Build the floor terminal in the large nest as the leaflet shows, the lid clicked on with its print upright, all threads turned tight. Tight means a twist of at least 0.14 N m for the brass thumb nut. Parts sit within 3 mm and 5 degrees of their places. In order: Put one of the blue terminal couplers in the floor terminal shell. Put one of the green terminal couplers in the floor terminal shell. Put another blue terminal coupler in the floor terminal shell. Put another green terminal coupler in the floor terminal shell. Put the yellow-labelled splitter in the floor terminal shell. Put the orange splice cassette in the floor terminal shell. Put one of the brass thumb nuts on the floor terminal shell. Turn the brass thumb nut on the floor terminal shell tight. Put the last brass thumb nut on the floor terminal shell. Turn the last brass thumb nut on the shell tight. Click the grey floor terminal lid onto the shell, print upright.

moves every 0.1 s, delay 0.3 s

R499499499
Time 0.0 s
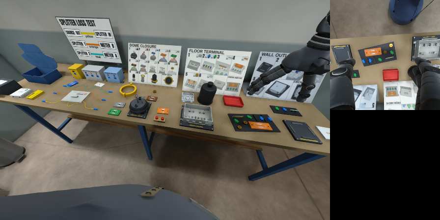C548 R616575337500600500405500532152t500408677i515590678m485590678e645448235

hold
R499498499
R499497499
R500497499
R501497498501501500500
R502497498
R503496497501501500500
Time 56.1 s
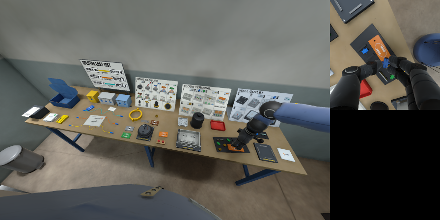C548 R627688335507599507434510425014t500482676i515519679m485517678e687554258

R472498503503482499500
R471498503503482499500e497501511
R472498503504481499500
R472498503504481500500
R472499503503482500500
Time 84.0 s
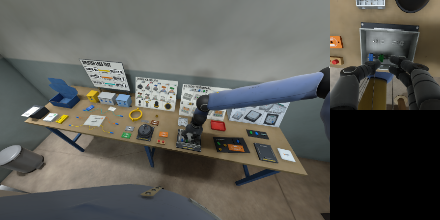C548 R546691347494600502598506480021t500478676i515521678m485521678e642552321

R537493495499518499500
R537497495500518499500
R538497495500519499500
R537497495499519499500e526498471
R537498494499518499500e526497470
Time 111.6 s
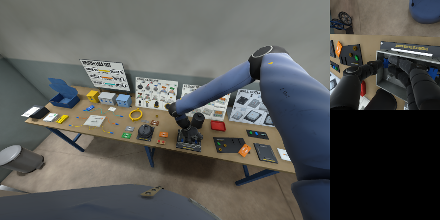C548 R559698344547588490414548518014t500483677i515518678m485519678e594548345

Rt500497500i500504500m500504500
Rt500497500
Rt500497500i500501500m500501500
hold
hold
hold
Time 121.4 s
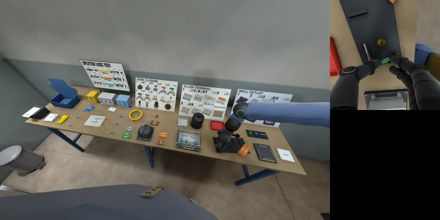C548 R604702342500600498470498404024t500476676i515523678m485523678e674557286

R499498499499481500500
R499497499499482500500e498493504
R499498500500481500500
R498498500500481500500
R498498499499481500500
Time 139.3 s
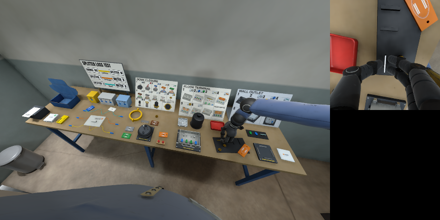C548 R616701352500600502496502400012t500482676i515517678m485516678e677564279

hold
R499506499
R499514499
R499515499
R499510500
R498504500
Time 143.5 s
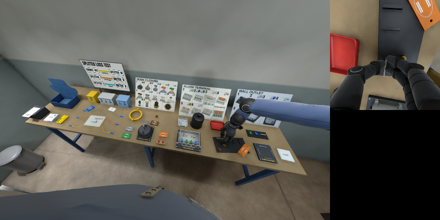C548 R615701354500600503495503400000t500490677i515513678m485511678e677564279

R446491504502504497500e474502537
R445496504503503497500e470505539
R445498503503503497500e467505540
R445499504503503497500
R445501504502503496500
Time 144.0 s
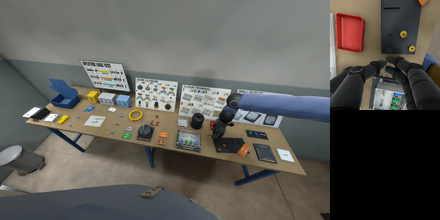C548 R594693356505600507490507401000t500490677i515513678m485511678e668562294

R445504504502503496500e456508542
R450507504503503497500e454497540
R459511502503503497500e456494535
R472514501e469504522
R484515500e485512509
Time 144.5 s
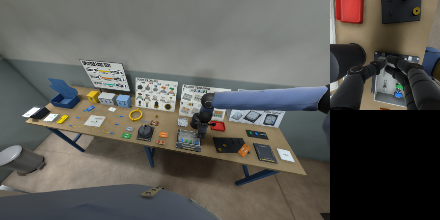C548 R565693358512599511485512402000t500490677i515513678m485511678e647564316

R494509500
hold
hold
R498499499
hold
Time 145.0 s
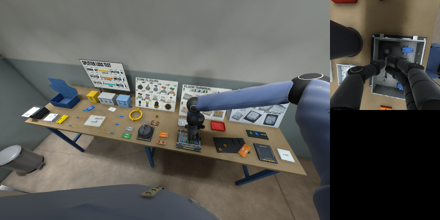C548 R553700359515598513482515403000t500490677i515513678m485511678e633565327

hold
hold
hold
hold
hold
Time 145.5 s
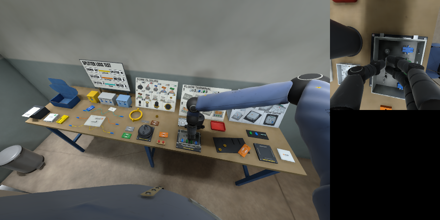C548 R553700359514598513482515403000t500490677i515513678m485511678e632566327

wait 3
R500501499502497499500
R500503498504495499500
R500502498
hold
R499499500500499500500
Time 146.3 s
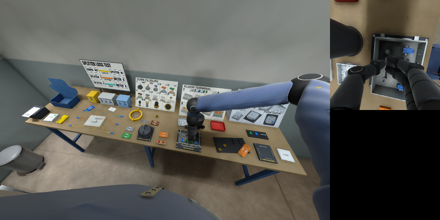C548 R553701359515598515485517403000t500490677i515513678m485511678e632566327

hold
hold
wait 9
R499501500
R499502500
R498502499501500501500
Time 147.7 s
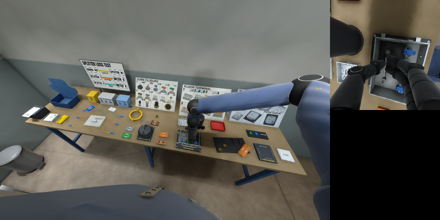C548 R553701359514598517488519403000t500490677i515513678m485511678e633566327

R498502499
R498502500
R498501500
hold
hold
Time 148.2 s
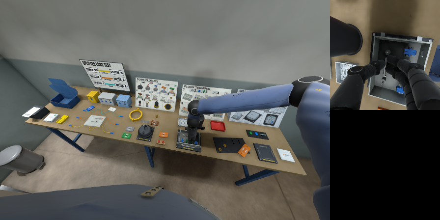C548 R553703359513598518488519403000t500490677i515513678m485511678e634567326

Rt500502499i500499500m500498499
Rt500499500i500501500m500499500
Rt500498500i500502500m500502500
Rt500497500i500503500m500503500
hold
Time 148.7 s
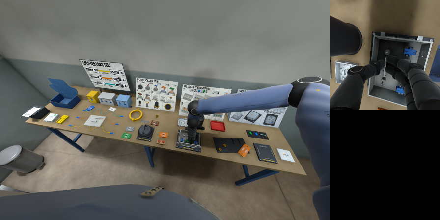C548 R553703360513597518488519403000t500490677i515513678m485511678e634568326

hold
Rt500497501i500503500
R498499500i500503500m500501500
R498498500t500496501i500504501
Rm500501500
Rt500496501i500503501
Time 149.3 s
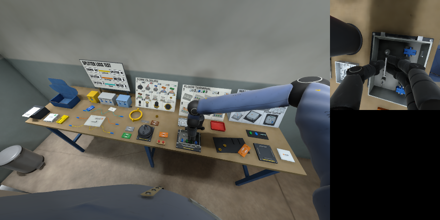C548 R553703360513597518488519403003t500489676i515514678m485514678e634568326

Rm500499500
hold
R499495499t500497501
R499486498
R499480498i500499500
R499479497t500499500i500496500
R498484497t500501499i500495500
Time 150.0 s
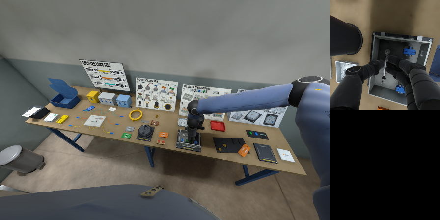C548 R553702360513597518488519403007t500486677i515517678m485514678e634567326

hold
hold
Rm500499500
R499499499
hold
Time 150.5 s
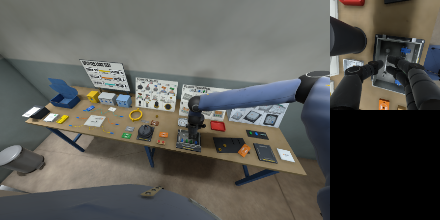C548 R553694359513597518488520403006t500485677i515514679m485514678e635562326

hold
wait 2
R507493497499503501500t500492500i500508500m500508500
R517488495499505501500t500484500i500516500m500516500e520490487
R530488491498507501500t500477500i500523500m500523500e528488480
R539491488498509501500t500475500i500526500m500526500
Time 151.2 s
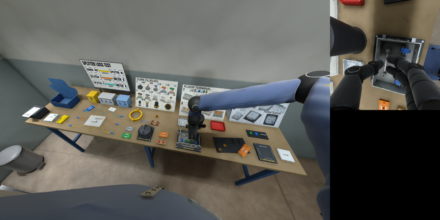C548 R553694359513598518488519403005t500485677i515513679m485513678e635562326

R546494487498510502500t500474500i500527500m500527500
R549496485497511502500t500474499i500528499m500528499
R551497485497511502500t500475499i500526499m500526499e543497458
R550498486498511502500e540496457
R550499486498511502500t500492500e538498455
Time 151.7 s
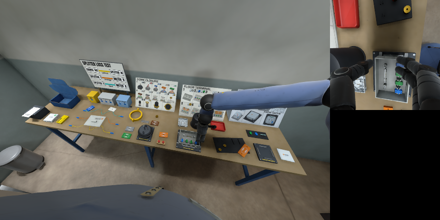C548 R570690354513598513474516405068t500454677i515544679m485544679e650558314

R551498486498511502500e534498454
R551499485498511503500m500501500e534498451
R551499485498511503500e532498451
R551498485498511503500
R551498486499511502500
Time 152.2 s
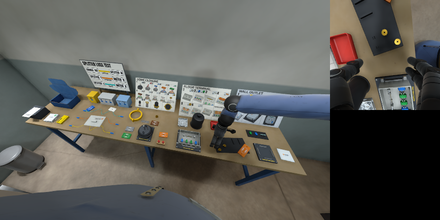C548 R597690346510599507454511412117t500429676i515569678m485569678e670556291

R550501485499511502500
R550501485499511503500e520499456
R550505486499511503500
R547509487499511502500
R541516488499510502500
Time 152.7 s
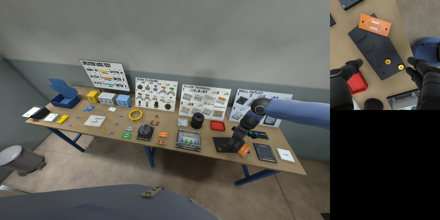C548 R625689339505600502437505423118t500429677i515569678m485570678e684555265

R532521491500509502500
R519523494500506501500
R507519497e500509499
R500510499e499504503
R499501500
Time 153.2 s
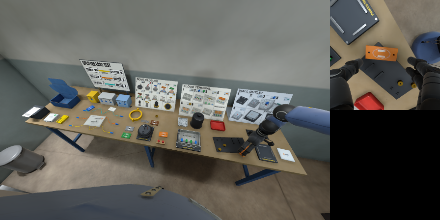C548 R649696332500600500423500436118t500429677i515569678m485570678e690558248

hold
hold
hold
hold
hold
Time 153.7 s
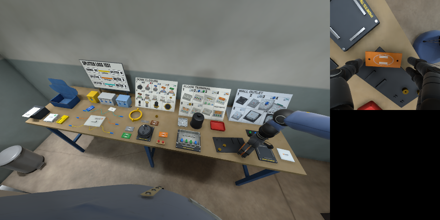C548 R651702331500600500422500438118t500429677i515569678m485570678e690560248

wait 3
R499498499
hold
hold
R500505499
R502513499500501500500
R502514499
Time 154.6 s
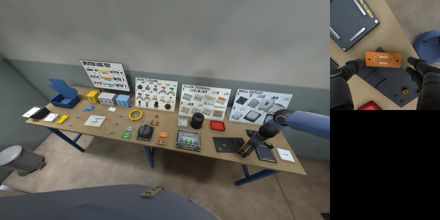C548 R651702331500600500422500438118t500429677i515569678m485570678e690560248

R500510499
R499504500
hold
hold
hold
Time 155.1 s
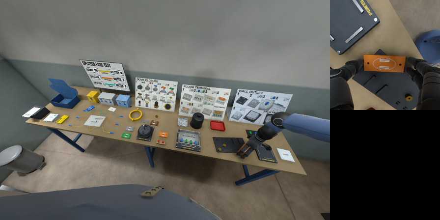C548 R652708331500600500421499439118t500429677i515569678m485570678e689563249

R499499499
R499500499
hold
hold
Rt500505500i500495500m500495500
Rt500508500i500496500m500496500
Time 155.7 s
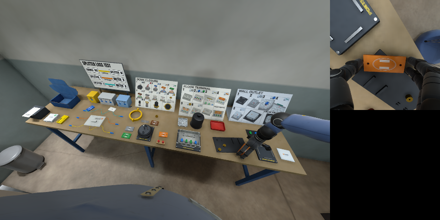C548 R652709331500600500421500439117t500430676i515569678m485569678e689563249

Rt500504501m500497501
Rt500504501i500497501m500497501
hold
hold
Rm500497500
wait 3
R499498499
R499496499
R499493500
R499490500
R498485499500501500500
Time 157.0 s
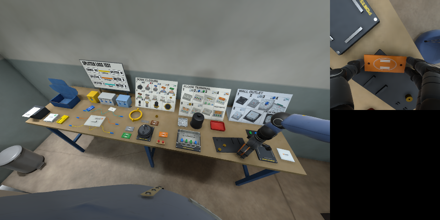C548 R652708331500600500421500439109t500434677i515565678m485566678e690563249

R496480500500502500500
R490473502500505500500e500490501
R481469505500508500500e499489505
R468471509500510500500e496490515
R457477511499511500500
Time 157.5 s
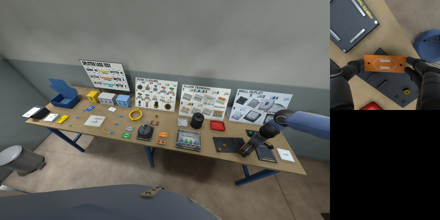C548 R651701332499600500420500441109t500434677i515565678m485566678e690561247

R451483513499511500500
R448490513499511500500
R448495514500512500500e485504538
R448498514500512500500e484506538
R447498514500511500500e482506539
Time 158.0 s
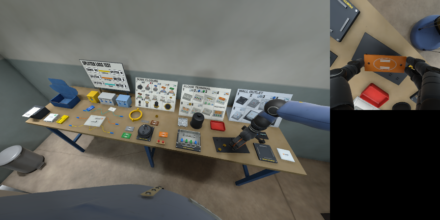C548 R632689337499600500410500457109t500434677i515565678m485565678e688556256

R447499513500511501500e481509537
R447498514500511501500e479506538
R447499513500512500500
R447498514500512500500
R447498514500511500500
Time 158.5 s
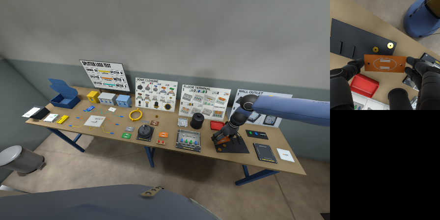C548 R604689345499600500402499478109t500434677i515565678m485565678e678559277

R448499513501511500500e470510537
R448499514501511500500e468507537
R448501513500511501500e467509535
R448502513500511501500e466513533
R452504512501511500500e468514529
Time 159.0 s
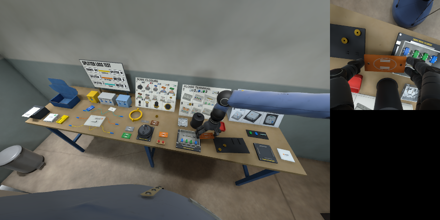C548 R576689353500600500400500500109t500434677i515565678m485565678e663564299

R459507510501509500500e471514524
R471510507501505500500e479512516
R482511504500502501500
R492507501500501501500
R497502500
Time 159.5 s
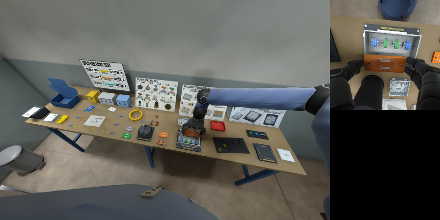C548 R553692359499600500402499519109t500434677i515565678m485566678e646569317

R499499500501500500500
hold
R498498499
hold
hold
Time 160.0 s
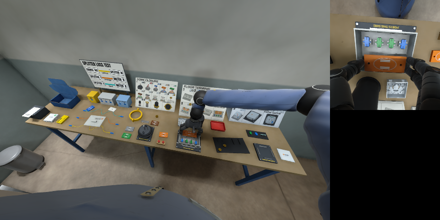C548 R550695360499600501402499520109t500434677i515565678m485565678e642572319

hold
hold
hold
R499500499
hold
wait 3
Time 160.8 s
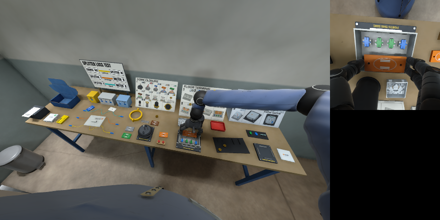C548 R550696360499600501402499520109t500434677i515565678m485565678e642572319

hold
hold
R501501500499501499500
R502504500498501499500
R500503500
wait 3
R499500499
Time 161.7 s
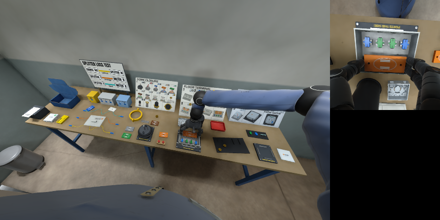C548 R550697360499600499402500521109t500434677i515565678m485565678e641573320

R499502500
R499503500
R499503499
R499503499
R499503499
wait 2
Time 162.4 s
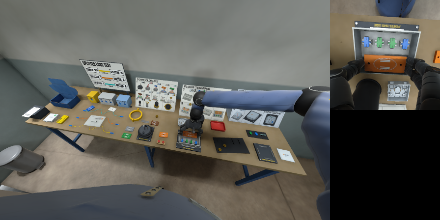C548 R550698360499600499402500521109t500434677i515565679m485565678e641574320

R499500499t500502500
R499498499t500501500i500499500m500499500
R499496499t500499500i500501500m500501500
R499494499
R499492499i500501500m500501500
R499492499t500499500
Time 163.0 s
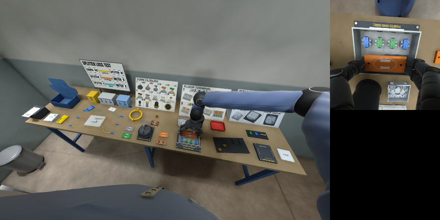C548 R550699360499600499402499521108t500435677i515565679m485565678e642574319

R499493500e498490503
R499493500e498485504
R498494500
hold
hold
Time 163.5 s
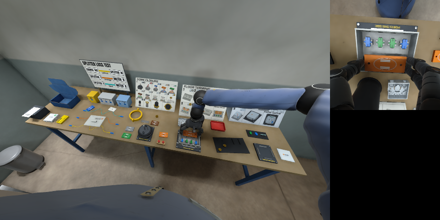C548 R551695360499600499402500521111t500433677i515566678m485567678e641571320

hold
hold
R499499499
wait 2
R499501499499501500500t500505499i500496499m500495500
R499504499
R499505499t500500499i500501500m500499500
R499505499t500503501i500499501m500498501
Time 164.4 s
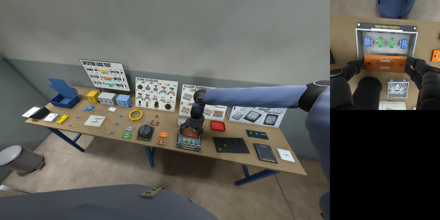C548 R551694360499600499402500521111t500433677i515566678m485567678e641568321

Rt500504501i500498501m500497501
Rt500505501i500496501
Ri500497500m500496500
hold
hold
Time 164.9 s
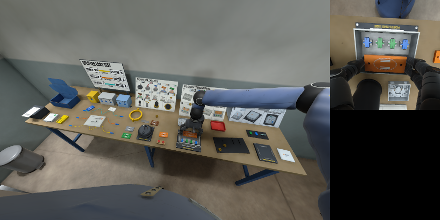C548 R551697360499600498402500522109t500434677i515566678m485566678e641570321

R499500499
R499502499500499501500
R499503499
R499503500501500500500
R499502500
R499502499
R499502499
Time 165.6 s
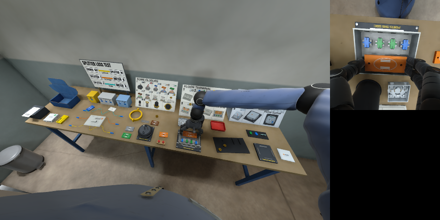C548 R551698360498600498402499521108t500435677i515566678m485566678e641571320

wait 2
R499500499t500501500i500499500m500498500
R499499499t500499500i500501500m500500501
R499497499t500498500i500502500m500502500
R499496499t500497500i500503500m500503500
R499495499t500495500i500504500m500504500
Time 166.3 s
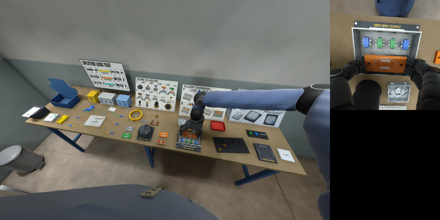C548 R551699360498600499402499521108t500435677i515566678m485566678e641572320

R499494500
R498493500
R498493499t500494499i500503499m500503499
R499493499t500494499m500503499
R499493499i500501500m500501500
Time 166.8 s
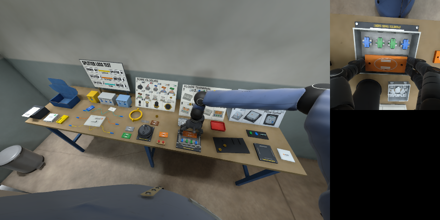C548 R551697360498600499402499521110t500435677i515568678m485568678e642571320

Ri500499500
Rt500499500m500499500
Rt500501500
Rm500499500
R499497499500499500500t500504500i500495500m500496500
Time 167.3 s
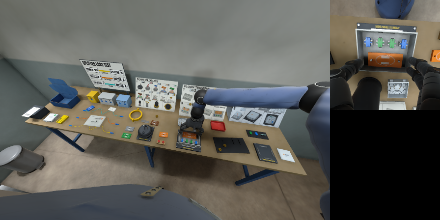C548 R551694360498600499402499521120t500429676i515570678m485571678e642569320

R502490498500496500500t500512500i500487500m500487500
R506483496500492500500i500487500e507485496
R514484492500487500500t500508500i500487500m500488500
R520488489500483500500t500504500i500487500m500488500
R524494487500481500500t500504500i500487500m500488500
R524496488500481499500t500506500i500488500m500488500
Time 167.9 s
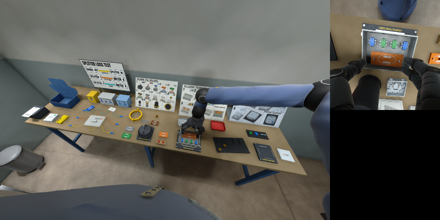C548 R553690359499600499401499512096t500440676i515557678m485558678e643566319

R524498488500481499500t500509500i500488500m500488500
R524498488500481499500t500511500i500488500m500488500
R524499487500481500500t500512500i500489500m500488500e519492481
R524499487500482500500t500512500i500489500m500488500
R524498487500481499500t500512500i500489500m500488500
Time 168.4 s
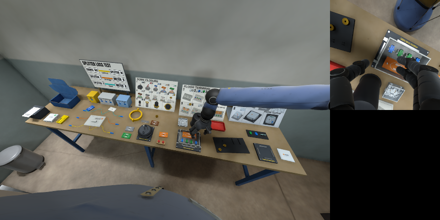C548 R566688353500600499403499477068t500449676i515539678m485540678e653561311

R524499487500481499500t500512500i500496500m500495500
R524500488500481500500t500512500i500496500m500495500
R523501487500481500500t500501500i500499500m500499500
R524501487500481499500t500503499i500494499m500494499e517495479
R524501487500482499500t500504500i500499500m500499500e516494479
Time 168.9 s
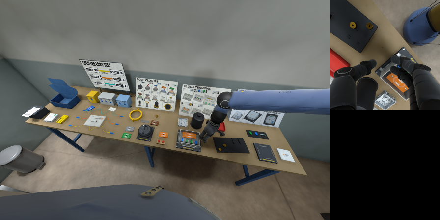C548 R579688346500600500417500445035t500468677i515525678m485525678e663557301

R523502488500482500500m500499500e516495478
R523505487500481500500t500504501i500501501
R523506487500481500500t500504498i500496499m500496499
R523507488501482500500t500511496i500491497m500491497
R521511489501482500500t500500501i500501500m500501500
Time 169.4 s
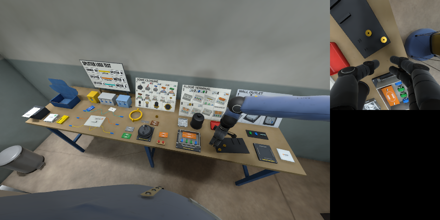C548 R593690340501600500441501419025t500474676i515522678m485522678e671554290

R518514490500482500500t500497502
R512517492500485500500
R507517495501490500500i500502501e503507493
R503510498501495499500e501504498
hold
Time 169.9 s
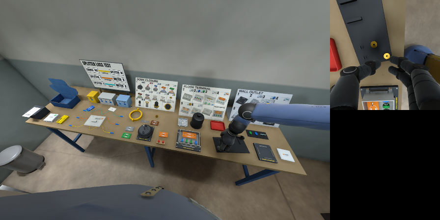C548 R604696335500600501472501404021t500477676i515521677m485521677e678556279

R499500498500500500500
R499497499
hold
hold
hold
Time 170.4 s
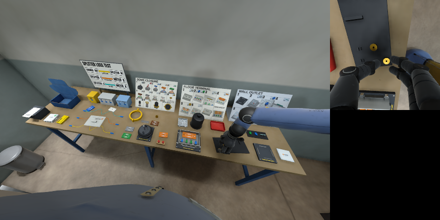C548 R606701334500600502478502402023t500476677i515523678m485522678e678558277

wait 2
R497507499
R496515499
R497516499
R499511500
R499505500500500500500
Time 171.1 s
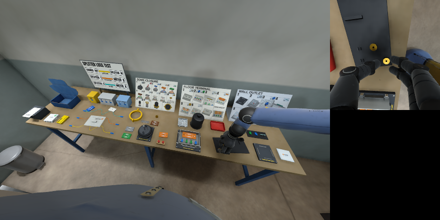C548 R606702334500600502478502402024t500476677i515523678m485522678e678559278

hold
R498500499
hold
Rt500504500i500496500m500497500
Rt500505500
